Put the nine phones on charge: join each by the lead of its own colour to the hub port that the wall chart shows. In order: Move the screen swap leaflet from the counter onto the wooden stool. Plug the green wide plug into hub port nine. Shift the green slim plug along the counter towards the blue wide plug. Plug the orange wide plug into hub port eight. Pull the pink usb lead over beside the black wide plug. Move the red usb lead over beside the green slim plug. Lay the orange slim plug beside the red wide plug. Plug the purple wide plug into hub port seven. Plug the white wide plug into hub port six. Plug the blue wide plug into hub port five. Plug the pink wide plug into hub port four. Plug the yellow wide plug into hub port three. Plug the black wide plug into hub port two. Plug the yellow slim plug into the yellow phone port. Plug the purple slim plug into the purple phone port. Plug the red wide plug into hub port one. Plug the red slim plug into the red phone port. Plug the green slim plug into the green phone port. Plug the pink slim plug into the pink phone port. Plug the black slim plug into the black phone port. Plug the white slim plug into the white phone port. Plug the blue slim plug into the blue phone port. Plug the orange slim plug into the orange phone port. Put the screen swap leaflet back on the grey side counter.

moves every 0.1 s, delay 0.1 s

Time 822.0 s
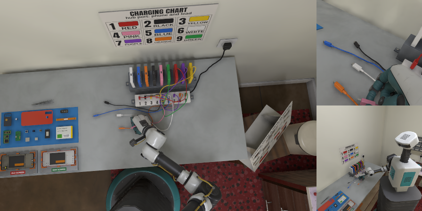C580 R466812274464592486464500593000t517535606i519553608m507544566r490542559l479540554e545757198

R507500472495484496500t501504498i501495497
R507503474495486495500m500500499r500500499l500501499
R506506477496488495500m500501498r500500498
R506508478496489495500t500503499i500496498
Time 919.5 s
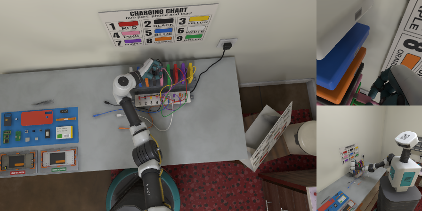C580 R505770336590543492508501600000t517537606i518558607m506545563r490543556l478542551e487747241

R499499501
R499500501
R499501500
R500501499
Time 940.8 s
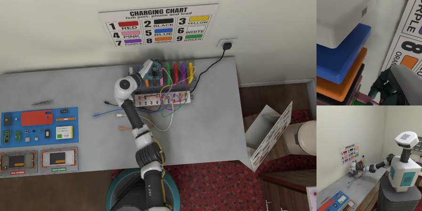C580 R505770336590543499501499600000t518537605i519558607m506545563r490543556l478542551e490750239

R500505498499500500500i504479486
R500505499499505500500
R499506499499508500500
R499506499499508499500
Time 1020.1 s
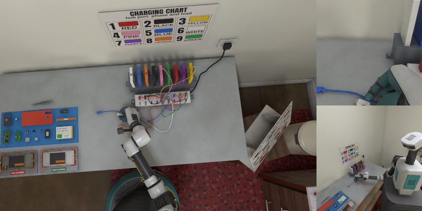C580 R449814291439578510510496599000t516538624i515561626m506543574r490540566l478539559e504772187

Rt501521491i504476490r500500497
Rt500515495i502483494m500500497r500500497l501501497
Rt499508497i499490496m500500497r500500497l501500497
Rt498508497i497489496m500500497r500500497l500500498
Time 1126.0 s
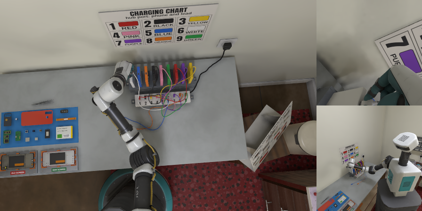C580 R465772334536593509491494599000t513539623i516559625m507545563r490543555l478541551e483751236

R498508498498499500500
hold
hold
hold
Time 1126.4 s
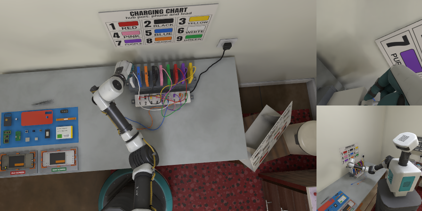C580 R466772334536593508491495599000t513539623i516559626m507545563r490543555l478541551e483751237

R499508498500502500500
R498508498500504499500
R498508498500505498500
R498508498501504498500
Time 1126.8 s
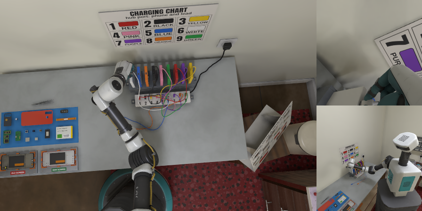C580 R466772334537592508493494600000t513539623i516559626m507545563r490543555l478541551e482751237

R498508498502503499500t509534481
R499508498
R499508498501501500500
R499508497502500500500
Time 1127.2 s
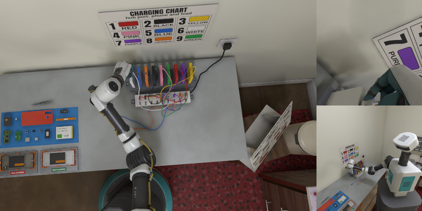C580 R465772334539592509498492600000t512539623i516559625m507545563r490543555l478541551e480752236

hold
hold
hold
R499508498499501500500
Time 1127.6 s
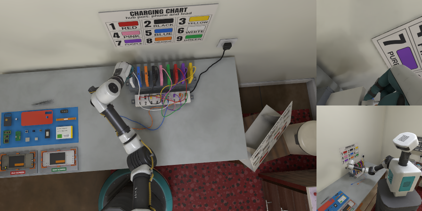C580 R465772334540591511498489599000t512539623i516559625m507545563r490543555l478541551e481753235

hold
hold
R500509498
R500510498500502501500
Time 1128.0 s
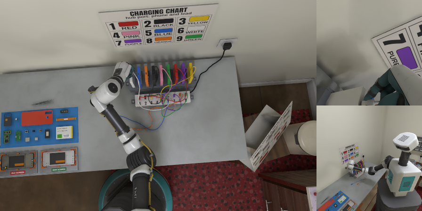C580 R465772334540591511499489599000t512539623i516559625m507545563r490543555l478541551e480753235

R500510498500503500500
R499511497t512534482
R499511497499499500500
Rt509535481
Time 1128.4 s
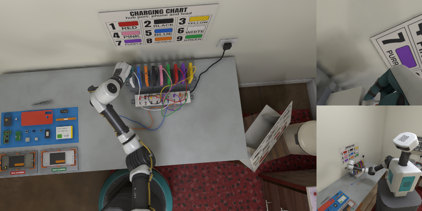C580 R465772334540591511501487599000t511540623i516559626m507545563r490543555l478541551e480753235

R500511498498500501500
hold
hold
R500510497499500500500
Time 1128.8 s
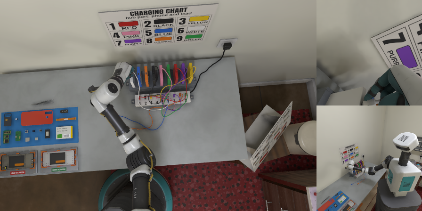C580 R465773334540591511500488599000t508541622i516559626m507545563r490543556l478541551e480753235

hold
hold
R499509497498495501500t511532483i508463479l501501500
R500509496498491501500t511529486i507466482
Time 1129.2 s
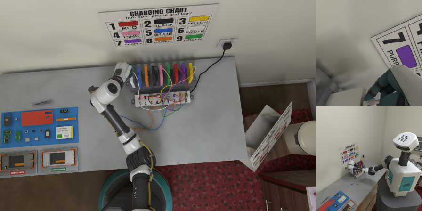C580 R465773334540591512500487599000t508541622i516560626m507545563r490543556l478541551e480753235

R501508496498490501500t510526488i506468484
R500508497498491501500t510524489i506469485
R499507497497493501500t509523490i506470486
R499506498497496500500t508522491i505471487
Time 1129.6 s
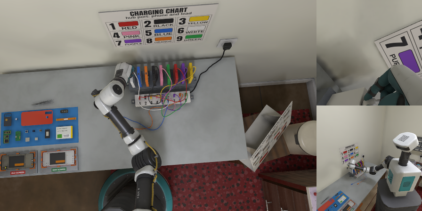C580 R465773334537592515487488599000t510541622i516561626m507545563r490543556l478542551e485754234

R499506498497498500500
R499505498t507521491i505472487
Ri505472488
Rt507521492
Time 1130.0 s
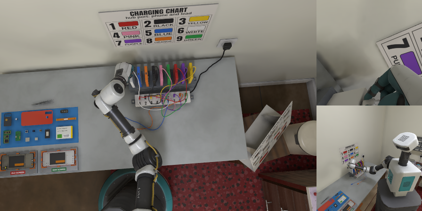C580 R465772334537592514485491598000t511541622i516561626m507545563r490543556l478542551e486753235

hold
hold
R499506498499496500500
R499506498499492500500
R500506498498491500500
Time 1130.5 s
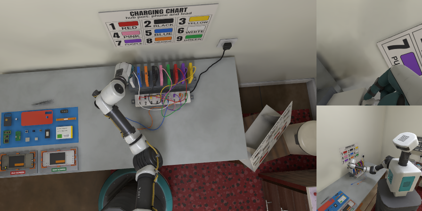C580 R465772334537592515482491598000t511541623i516561626m507545563r490543556l478542551e487753235

R500506498498492500500
R499506498498494500500
R499506498498496500500
hold
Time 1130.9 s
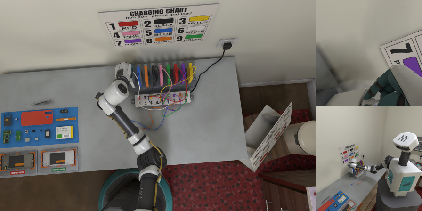C580 R466772334535592517472493596000t512541623i516561627m507545563r490543556l478542551e491753234

R499506499498499500500
hold
hold
hold
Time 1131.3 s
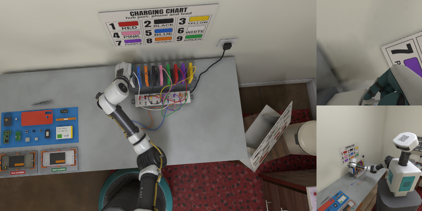C580 R466772334535592517472494596000t512540623i516561626m507545563r490543556l478542551e491752235

R499506498499502501500
R499506497499504501500
R499506497499504500500
R498506497499504500500
hold
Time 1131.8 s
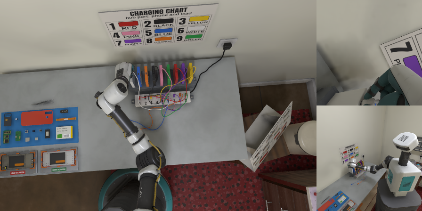C580 R466772333536592515476494597000t512541623i516562627m507545563r490543556l478542551e489752235

hold
hold
R500506497
hold
hold
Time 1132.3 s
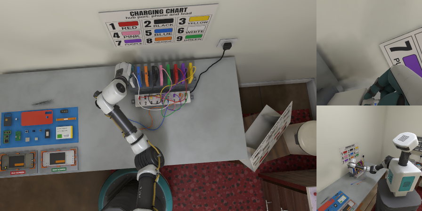C580 R465772333536592514478494597000t512541623i516562627m507545563r490543556l478542551e488753235

R499506497
hold
hold
R500506497
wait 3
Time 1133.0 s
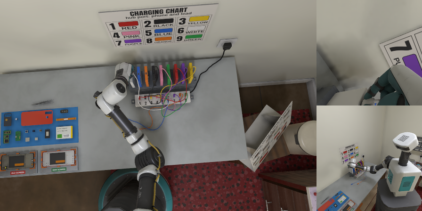C580 R465772333536592514478494597000t512541623i516562627m507545563r490543556l478542551e489753235

R499506497502501500500
R499506496505502500500
R499507496506502500500
R500507496507502501500
R500507496507502501500
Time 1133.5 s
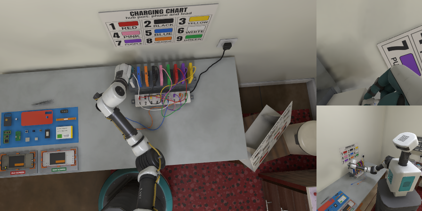C580 R465772333536591519480487597000t512541623i516562627m507545563r490543556l478542551e489754233

R500507497507502500500
R499507497504502500500
hold
R499506498
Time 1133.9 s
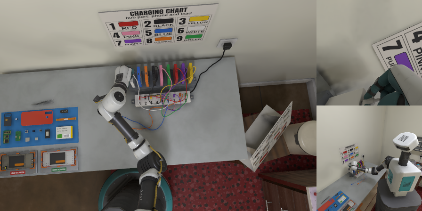C580 R465772332537589527483478596000t512541623i516562627m507545563r490543556l478542551e491757230

hold
R500506498
hold
Rt506522490i505469486
R500507498500500500500t506524489i505467485
R500507498501501500500i506466484
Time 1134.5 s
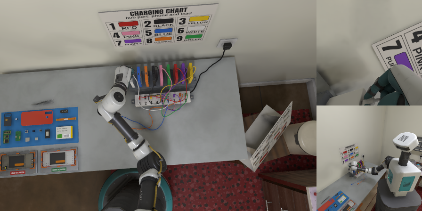C580 R465772332537589527484477596000t511541623i516562627m507545563r490543556l478542551e491757229

R500508497502502500500
hold
R500508498500501501500t508524489
R500508498
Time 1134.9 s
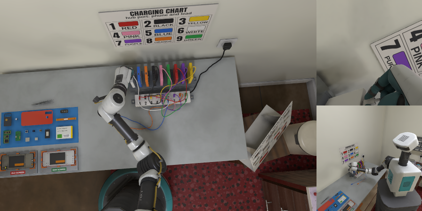C580 R465773332537588529485474596000t510542622i515562627m507545563r490543556l478542551e490758228

R500508498499500500500
hold
hold
R500508497500500500500t508527487i507463482
R500509497t509527486i508463481
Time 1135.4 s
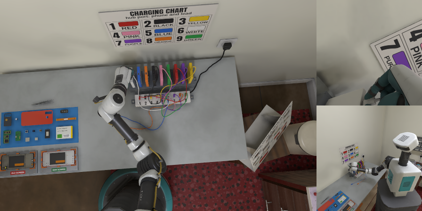C580 R465773332537588530486474595000t510542622i515562627m507545563r490543556l478542551e490758228

hold
R501510498500500501500
hold
R501509497499500500500
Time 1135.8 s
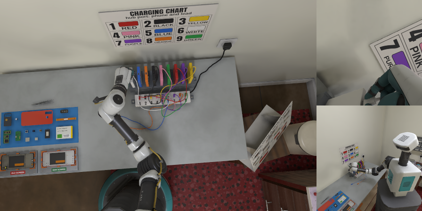C580 R465773332537587531486472595000t510543622i515563627m507545563r490543556l478542551e491758228

hold
R500509498
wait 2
R500510497t509527486i508460480
R501510497499500500500t509528485i508460479
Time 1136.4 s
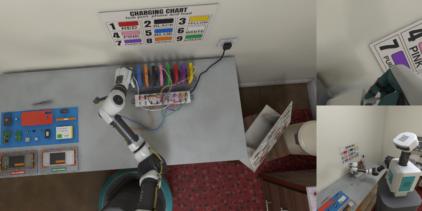C580 R465773332537587532486471595000t510543622i515563627m507545563r490543556l478542551e491758227

R501511497
R501511498500500500500i508459478
hold
hold
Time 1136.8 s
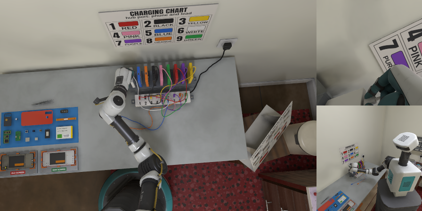C580 R465773332537587534486470594000t510544621i515563627m507545563r490543556l478542551e491759227

hold
R501511497t509529484i508457476
R501512497499500501500
Rt510529484
R501512498499500500500
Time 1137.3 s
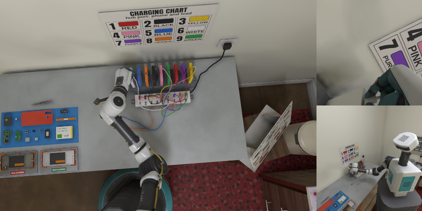C580 R465774332536587534486469594000t509546621i516564627m507545563r490543556l478542551e492759226

R501512498
hold
R501512498
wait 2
R501513498499500500500
hold
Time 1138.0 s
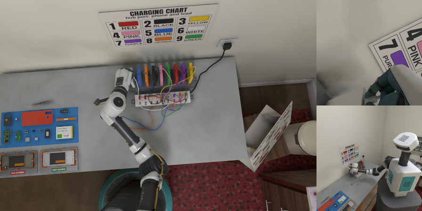C580 R465774332537586535486468594000t509546621i516565627m507545563r490543556l478542551e492759226

R501514498499500500500
R502514498
hold
hold
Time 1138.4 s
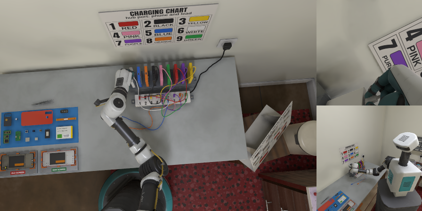C580 R465774332537585537486466593000t509547620i516565627m507545563r490543556l478542551e493760225

hold
R501514499498501501500i508454475
R501515498499502501500
R501515498499502500500
R501515498499502500500
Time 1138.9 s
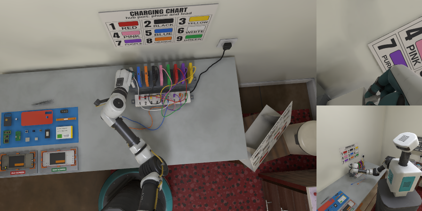C580 R465774331537585537487465593000t509547620i516565627m507545563r490543556l478542551e492760225

R501515499
hold
hold
R502515499498499500500
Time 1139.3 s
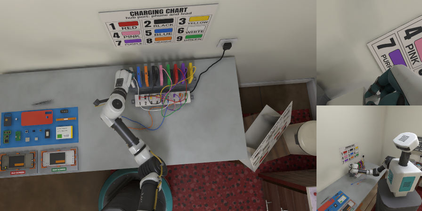C580 R465774331537585537489464593000t508548620i516566627m507545563r490543556l478542551e491760225

R502516498
R502516498498498500500
R502516499499498500500
hold
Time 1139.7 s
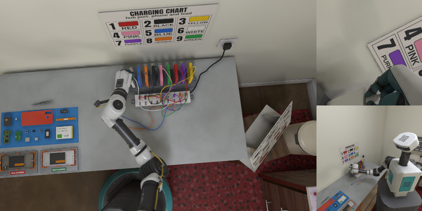C580 R465775331537584539487463592000t508548619i516566627m507545563r490543556l478542551e493761224

R502516499
R502516499
hold
hold
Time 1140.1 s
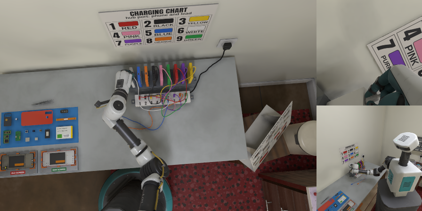C580 R465775331537584540486462591000t509549619i516566627m507545563r490543556l478542551e493761224

R502516499
R502517499498501501500
hold
R502518499498501500500
hold
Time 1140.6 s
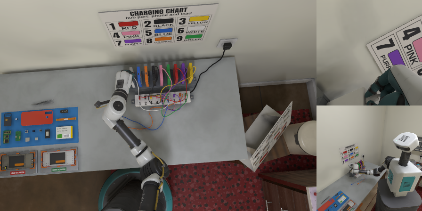C580 R465775331536584541487461591000t508549619i516567627m507545563r490543556l478542551e493761223

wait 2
Rt511526485i509451473
R502518499t511527484i509450472
R502519499497499500500
R503519499498499500500
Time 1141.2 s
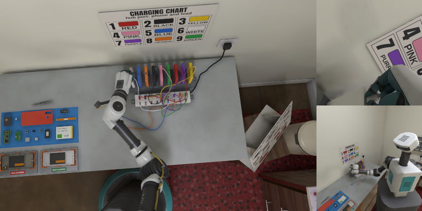C580 R465775331537583542487460591000t507551618i515568627m507545564r490543556l478542551e493761223

Rt512525485i510449472
R502517500
hold
hold
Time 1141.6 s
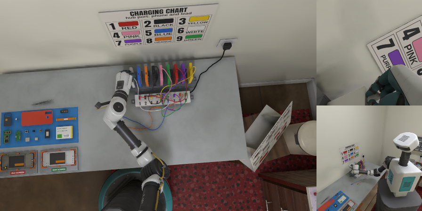C580 R465776331537583543487459590000t507552618i515569627m507545563r490543556l478542551e494761222

R502517500
R502518500497501501500
hold
R502519500497501500500
hold
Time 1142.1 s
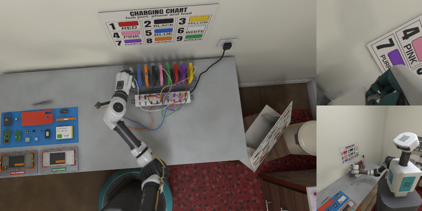C580 R465776331536583543488459590000t507552617i515569627m507545563r490543556l478542551e493762222

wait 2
R503519500
hold
R503520500497499501500
hold
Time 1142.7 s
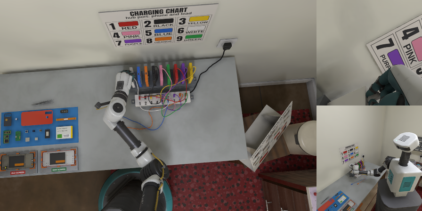C580 R465776331537582544488458590000t507553617i514569627m507545563r490543556l478542551e493762222

R503520500
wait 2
R503521500
R503521500496501500500
R503522500
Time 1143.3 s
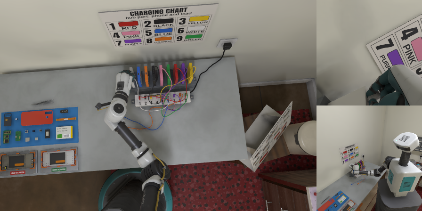C580 R465776331536582545487457589000t507553617i514570627m507545563r490543556l478542551e494762222

R503522500496502500500
hold
hold
hold
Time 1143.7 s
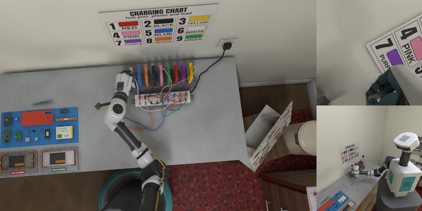C580 R465776331536581545488456589000t506554617i514570627m507546563r490543556l478542551e494762221

R503523500499501500500
R503524499502501501500
R503524499503500501500
R503524499503500501500t513520488
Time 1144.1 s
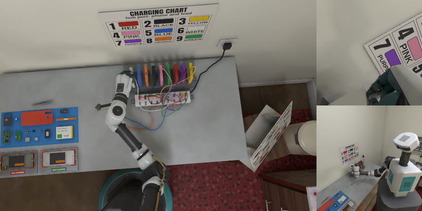C580 R465777330536579550489450586000t506555616i514571627m507546563r490543556l478542551e494763220

R503523499502500501500
R502522500501500501500
R502522500
hold
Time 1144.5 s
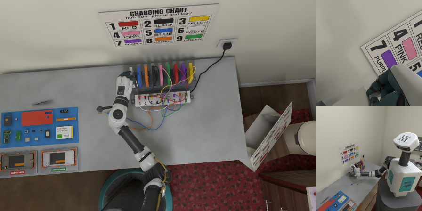C580 R465778330535574557488443581000t506557615i514572627m507546563r490543556l478542551e496764217

hold
R503521500499501500500
R503523500502501500500
R503523500503500501500
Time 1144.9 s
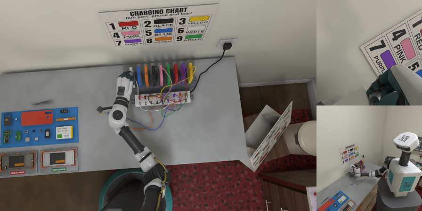C580 R465778330536572559489440580000t506557614i515572627m507546562r490543556l478542551e496764217

R503523500502500501500t513516492
R503523500500500501500
R503522500
hold
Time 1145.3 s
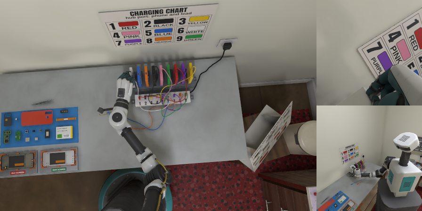C580 R465778330535568564489435575000t505559613i515572627m506547562r490543556l478542551e497765216

hold
hold
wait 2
Rt507508496i504469491m500499500
R503520500t500499500i500499500m500500501
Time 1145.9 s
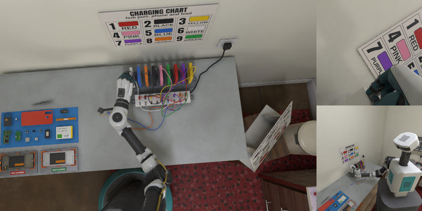C580 R465778330535568564489435575000t505559613i515572627m506547562r490543556l478542551e497765216

R503518500497501500500t500498501i500502500
R502515500498500500500t499495501i499504499
R501511500499500500500t502479507i500506499m500500502r500499502l500499501
R501508500500500500500t503462510i500507498m500499504r500496504l501498505
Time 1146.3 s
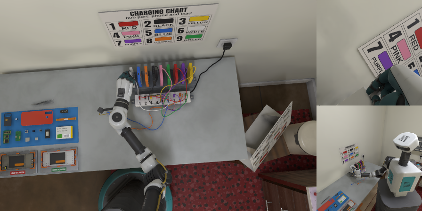C580 R465778330535569564489435575000t505560613i516576627m506548563r490543556l478542551e497765216

R500506499t504452511i499504498m500497508r500499505l500499503
R500506499501500499500t506447510i499497499m500497506r500499503l500498505
R501508498t511446508i500493500m500497507r500501505l500499504
R501510498t515448506i500494500m500499504
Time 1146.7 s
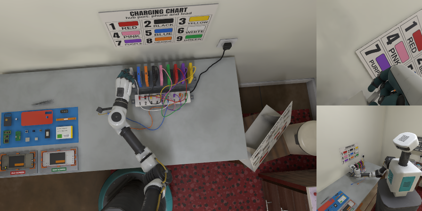C580 R464775331536567565488434574005t504542617i515579625m506545570r490541561l478540556e496765216

R501512499t521452504m500499503
R501514500t526455503r500500502l501500501
R500514500t525458502i500499500m500500501
R499515499t524460501r500499501l500500501
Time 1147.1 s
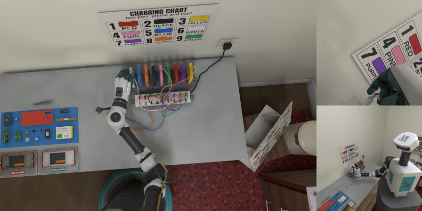C580 R464772331536566566487434574013t506531620i515575625m506543573r490541564l479539559e496764217

R497515499t524462501r500499501
R495514499t523464500
R493513499t522468500
R492512498t521471499
